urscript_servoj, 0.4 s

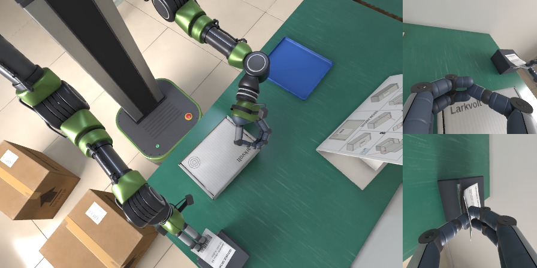R joints 3 17 73 2 -74 -8, 718 -231 111, 83 7 -56, 56 5 83, 0, tips 0 -7 144, 12 5 146, -12 8 146. L joints 1 8 81 74 -69 39, 656 77 160, 74 -39 -55, -30 -92 25, 0, tips 0 5 129, 12 -4 131, -12 -5 130. Torso joints 687. Base. Camera 721 -118 846, -30 16 -94, 70 70 -11
servoj([0.0438, 0.3022, 1.2720, 0.0327, -1.2939, -0.1325]) # right
rq_move(255) # right
set_thumb([0.000, -0.007, 0.144]) # right
set_index([0.012, 0.005, 0.146]) # right
set_middle([-0.012, 0.008, 0.146]) # right
servoj([0.0183, 0.1355, 1.4112, 1.2955, -1.1998, 0.6780]) # left
rq_move(255) # left
set_thumb([0.000, 0.005, 0.129]) # left
set_index([0.012, -0.004, 0.131]) # left
set_middle([-0.012, -0.005, 0.130]) # left
set_torso([0.687])
set_base([0.000, 0.000, 0.0000])

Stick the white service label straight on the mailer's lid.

servoj([0.0551, 0.2022, 1.5845, 0.0488, -1.4007, -0.1380]) # right
set_thumb([0.000, -0.005, 0.143]) # right
set_index([0.012, 0.001, 0.145]) # right
set_middle([-0.012, 0.003, 0.145]) # right
servoj([0.0182, 0.1368, 1.4091, 1.2950, -1.1995, 0.6778]) # left
set_thumb([0.000, 0.004, 0.129]) # left
set_index([0.012, -0.003, 0.130]) # left
set_middle([-0.012, -0.005, 0.131]) # left
set_base([0.000, 0.000, 0.0001])
